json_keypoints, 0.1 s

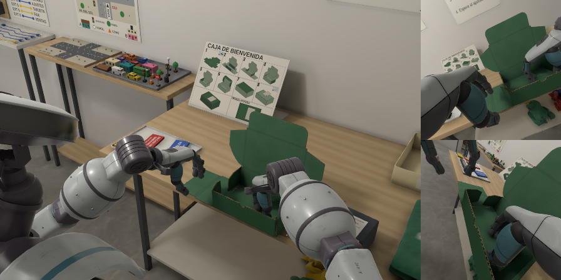R 795 -102 23, 2 -1 -100, 70 72 1, 45, tips 21 25 153, 29 91 155, 6 91 155. L 717 110 94, 28 -16 -95, -96 -4 -28, 53, tips 21 -21 153, 30 -95 155, 6 -95 154. Base. Camera -97 -578 898, 68 51 -52, 60 -80 -1
{"right": {"points": [793.4, -100.9, 143.5, 772.6, -125.2, 23.3, 818.3, -78.4, 23.7], "thumb": [20.5, 25.3, 153.2], "index": [29.5, 91.0, 154.9], "middle": [5.8, 91.3, 154.6]}, "left": {"points": [683.2, 129.1, 207.6, 681.8, 109.0, 83.8, 752.2, 111.9, 104.3], "thumb": [21.4, -21.0, 153.3], "index": [29.6, -94.7, 154.5], "middle": [5.7, -95.0, 154.4]}, "base": [0.0, 0.0, 0.000]}

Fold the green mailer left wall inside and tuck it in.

{"right": {"points": [791.0, -102.0, 128.1, 766.3, -129.6, 8.1, 818.4, -76.3, 8.2], "thumb": [28.2, 16.7, 154.2], "index": [29.7, 90.4, 154.6]}, "left": {"points": [684.6, 128.8, 206.8, 683.2, 108.8, 82.9, 753.4, 111.7, 103.3], "thumb": [21.4, -21.0, 152.5], "index": [29.6, -94.4, 154.5], "middle": [5.8, -94.9, 154.4]}, "base": [0.0, 0.1, 0.000]}
